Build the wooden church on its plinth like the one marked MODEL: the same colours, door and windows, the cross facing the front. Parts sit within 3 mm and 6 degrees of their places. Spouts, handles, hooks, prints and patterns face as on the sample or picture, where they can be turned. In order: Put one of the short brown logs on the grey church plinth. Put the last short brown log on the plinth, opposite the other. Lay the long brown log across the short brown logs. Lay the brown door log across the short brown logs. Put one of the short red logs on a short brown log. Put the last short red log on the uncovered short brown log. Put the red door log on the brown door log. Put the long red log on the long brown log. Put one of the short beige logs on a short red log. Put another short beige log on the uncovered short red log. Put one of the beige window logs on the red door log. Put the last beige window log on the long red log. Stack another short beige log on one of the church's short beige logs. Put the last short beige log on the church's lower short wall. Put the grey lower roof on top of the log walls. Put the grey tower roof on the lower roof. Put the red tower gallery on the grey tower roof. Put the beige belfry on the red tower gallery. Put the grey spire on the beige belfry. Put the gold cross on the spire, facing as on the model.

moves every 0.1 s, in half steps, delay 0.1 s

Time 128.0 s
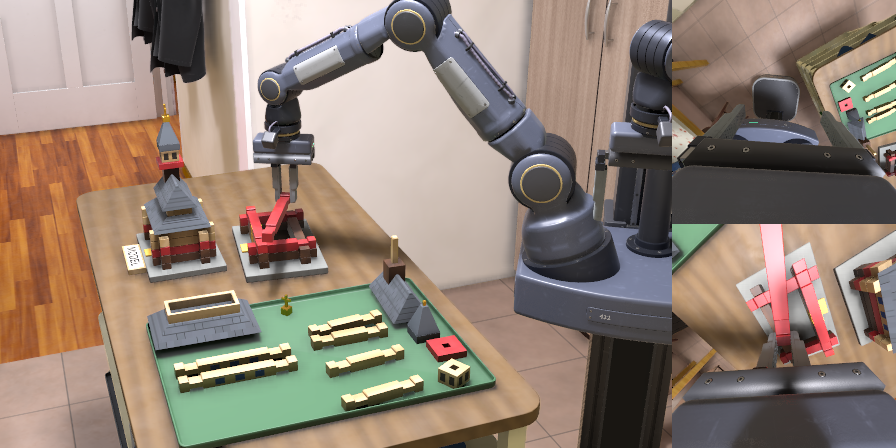C524 R477678677500600500400500508018e535583642 L606630540500600500403500525110e677565574

R500518598499462501500
R501528584499468501500
R502534564500474500500
R501534537
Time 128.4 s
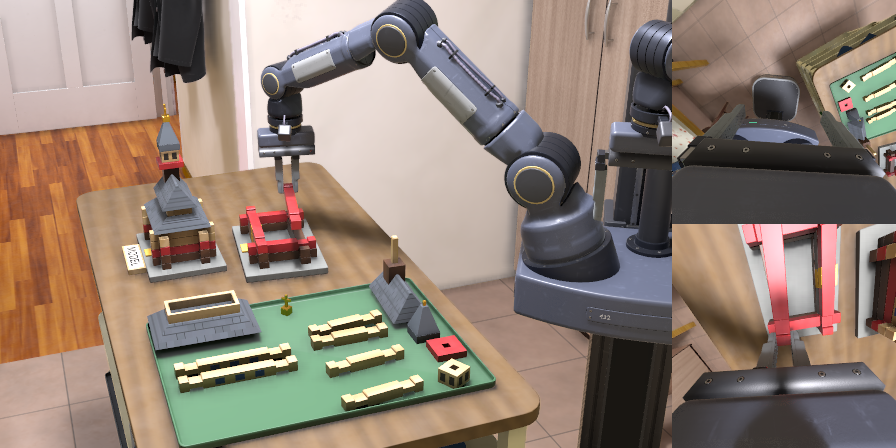C524 R477683696500600499401500483018e531592652 L606630540500600500403500525110e677565574

R501528513501494501500
R503516500
R503504497
hold
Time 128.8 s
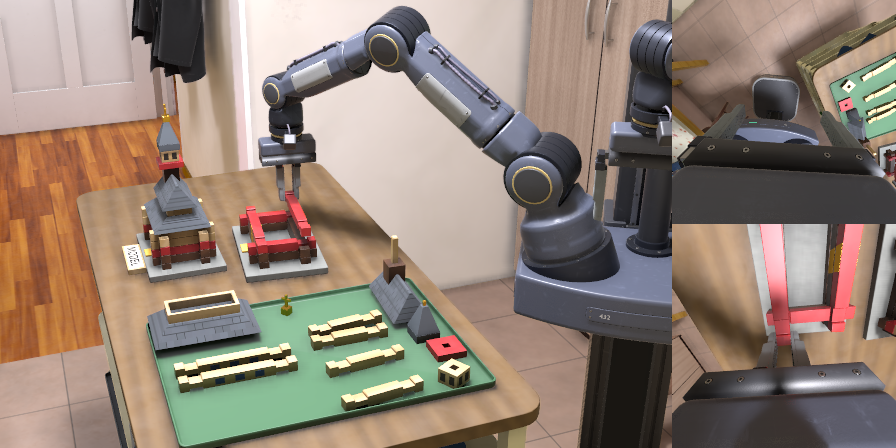C524 R477688699500600500402500479018e530594653 L606630540500600500403500525110e677565574

hold
hold
R500506503
R501514504
R501524504
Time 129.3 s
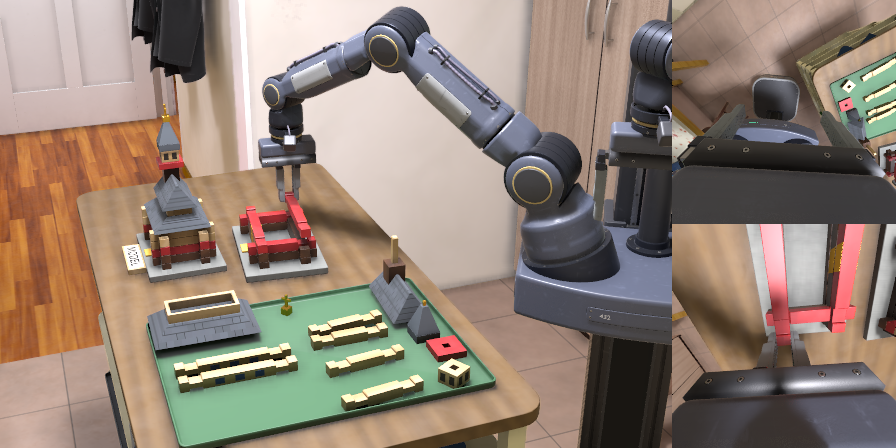C524 R476689699500600500402500479018e529594653 L606630540500600500403500525110e677565574

R501524501
R500522500
R501514499
R503506500
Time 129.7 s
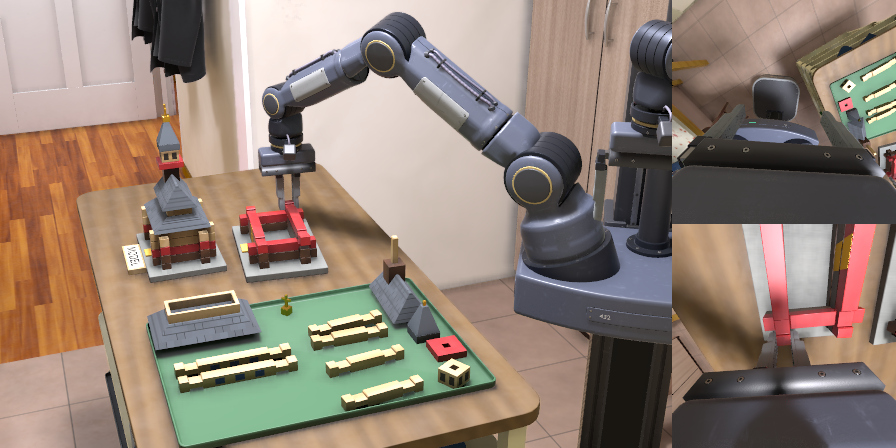C524 R476694700500600500402500479018e528597655 L606630540500600500403500525110e677565574

hold
hold
R501500501500500500510
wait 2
R503498500
hold
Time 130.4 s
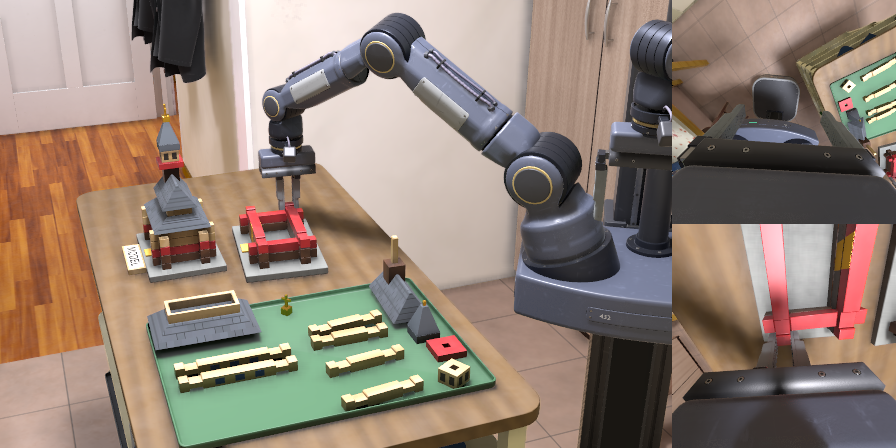C524 R476694700500600500402500479018e528597655 L606630540500600500403500525110e677565574

hold
hold
hold
R503486500
R503470497
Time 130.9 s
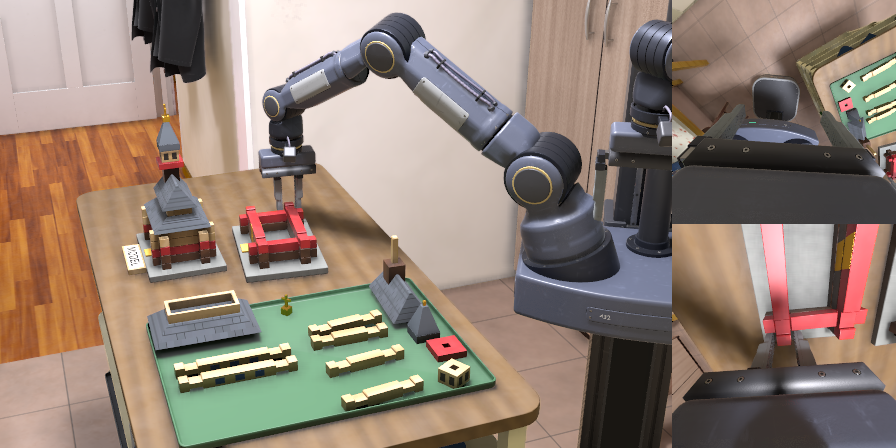C524 R476694700500600500402500479028e528597655 L606630540500600500403500525110e677565574

R506452486500506500500
R513444467499514499504
R519452438500524500500
R526466416500532500500
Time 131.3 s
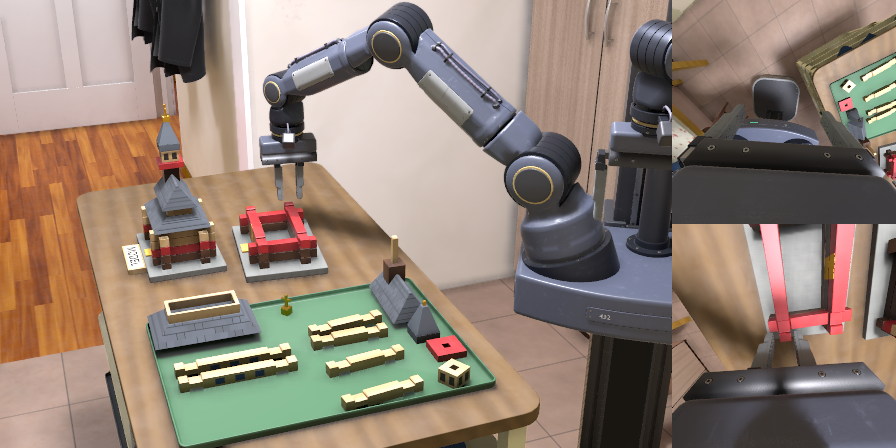C524 R478685695500600500401500485028e531592651 L606630540500600500403500525110e677565574

R529482405500536500500
R531490404500538500496
R529498402499538499500
R531500401499540499500
